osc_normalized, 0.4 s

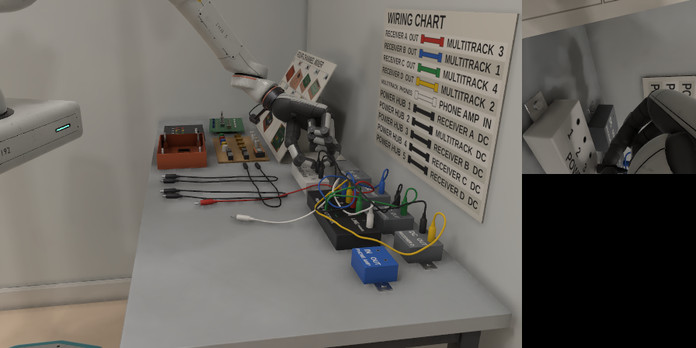R 662 378 48, 28 -65 -70, 93 37 3, 0, tips 23 54 155, 26 80 158, 9 64 89, -14 61 80, -31 59 72. Base. Camera 759 -702 422, -20 92 -34, 98 21 0

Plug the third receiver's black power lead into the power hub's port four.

[0.002, 0.008, -0.010, 0.000, 0.000, 0.000, 1.00, 0.000, 0.000, 0.000, 0.000, 0.000, 0.000, 0.000, 0.000, 0.000, 0.000, 0.000, 0.000, 0.000, 0.000, 0.000, 0.000, 0.000, 0.000]
